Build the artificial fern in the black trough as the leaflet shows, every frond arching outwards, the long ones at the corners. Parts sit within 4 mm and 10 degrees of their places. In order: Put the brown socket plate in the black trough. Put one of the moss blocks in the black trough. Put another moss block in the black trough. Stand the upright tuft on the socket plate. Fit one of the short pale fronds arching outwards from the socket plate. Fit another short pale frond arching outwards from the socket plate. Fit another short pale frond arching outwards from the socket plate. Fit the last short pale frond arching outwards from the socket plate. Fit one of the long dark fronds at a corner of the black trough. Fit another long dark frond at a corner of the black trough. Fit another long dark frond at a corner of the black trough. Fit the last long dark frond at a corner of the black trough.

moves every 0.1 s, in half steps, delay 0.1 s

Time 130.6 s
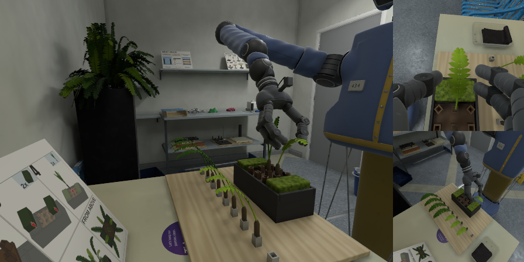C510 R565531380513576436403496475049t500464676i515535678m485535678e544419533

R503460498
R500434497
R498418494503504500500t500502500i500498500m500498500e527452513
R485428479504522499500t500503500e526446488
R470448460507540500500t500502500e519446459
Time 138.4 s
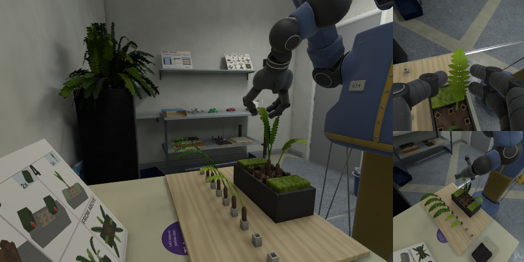C510 R562515421513574566599498483033t500472676i515527678m485527678e585377444

R543500488499566498500e449522542
R541500485500566497500e430532567
R540500480500568497500e407546593
R535500477500566497500e402556610
R531500472499562498500e399570622
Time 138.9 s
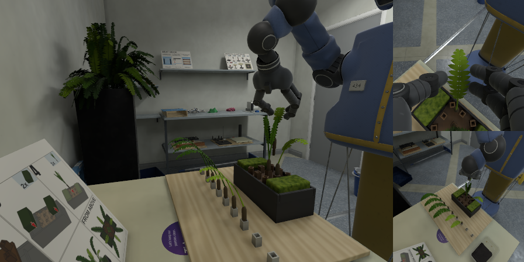C510 R572515416544574550576498435033t500472676i515527678m485527678e572382458

R529502469499560498500e396588632
R529502469499558498500e400604637
R526506471499554498500e414610629
R517516475499544498500
R510524480499532498500
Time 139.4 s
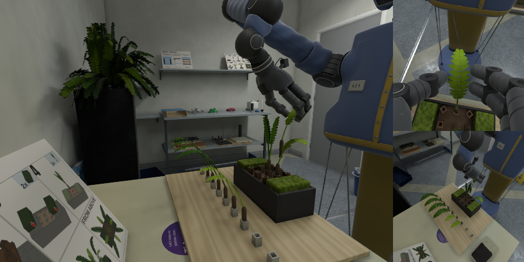C510 R579517408563575521533498406033t500472676i515527678m485527678e545408495

R504528485498518501500
R498526491
R498518497
R500508500
R503502500
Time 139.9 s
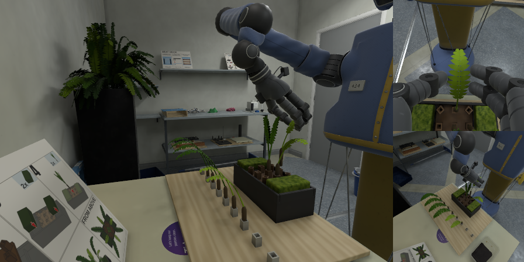C510 R578523406564575515526498403033t500472676i515527678m485527678e541417500

hold
hold
hold
R502502499
R500504500500502500500
R500506500
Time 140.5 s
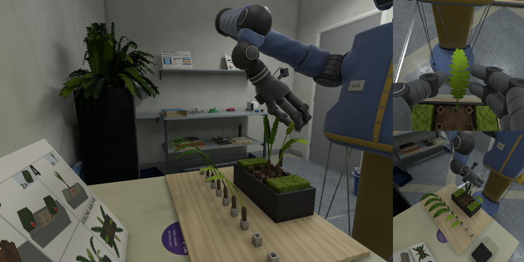C510 R578523406564575515526497403033t500472676i515527678m485527678e541417500

R502508499
R503510498
R503508498
R502508499
R502508499
